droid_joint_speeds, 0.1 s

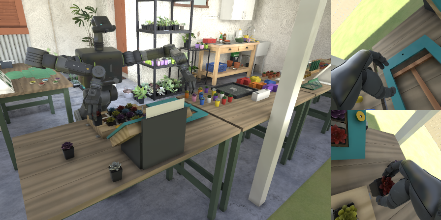R joints 121 39 -117 108 70 -87 113, 526 -232 136, 1 0 -100, 71 -71 1, 51, tips 15 13 124, 24 79 125, 6 79 126, -10 42 57, -22 42 51. L joints 124 68 -117 98 80 -56 35, 550 379 163, 0 0 -100, -100 0 0, 57, tips 15 -11 124, 23 -83 125, 6 -82 125, -10 -40 66, -21 -39 60. Torso joints 229. Base. Camera 1520 -559 627, -72 56 -41, 61 80 3

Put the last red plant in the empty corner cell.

[0.13, -0.12, 0.03, 0.66, 0.19, -0.26, 0.68, 0.63, 0.000, 0.000, 0.000, 0.000, 0.000, 0.000, 0.000, 0.000, 0.000, 0.004, 0.017, -0.009, 0.000, 0.000, 0.000, 0.00, 0.00, 0.00, 0.00, 0.00, 0.00, 0.00, 0.41, 0.000, 0.000, 0.000, 0.000, 0.000, 0.000, 0.000, 0.000, 0.000, 0.000, 0.000, 0.000, 0.000, 0.000, 0.000, -0.001, 0.000, 0.000, 0.00]
